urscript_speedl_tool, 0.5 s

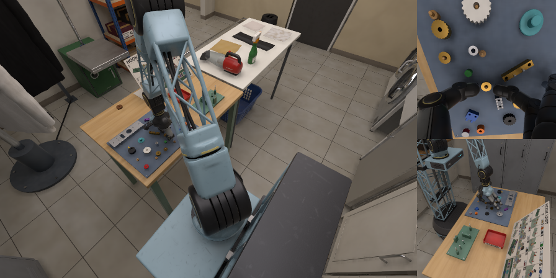R -248 849 655, 0 100 -1, -68 0 73, 25, tips 0 -25 158, 30 124 157, 0 23 160, -30 125 157. Base. Camera 863, 0 81 59, 100 0 0

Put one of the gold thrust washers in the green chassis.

speedl(in_tool([0.000, -0.001, 0.002, 0.00, 0.00, 0.00]), a=5)
rq_move(229)
set_thumb([0.000, 0.010, 0.000])
set_index([0.000, 0.000, 0.000])
set_middle([0.000, -0.011, 0.000])
set_ring([0.000, 0.000, 0.000])
set_base([0.000, 0.000, 0.000])
